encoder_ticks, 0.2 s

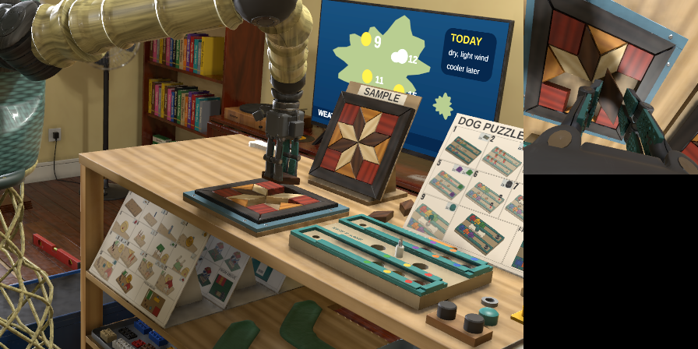R joints 140 68 21 118 -84 -64 -49, 593 -461 991, 1 0 -100, 100 -5 1, 37. Torso joints 745. Base. Camera -739 -1576 1486, 72 64 -28, 68 -73 7
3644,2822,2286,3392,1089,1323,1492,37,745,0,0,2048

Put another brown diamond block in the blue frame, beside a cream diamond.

3690,2882,2246,3395,1058,1288,1501,0,746,0,0,2048
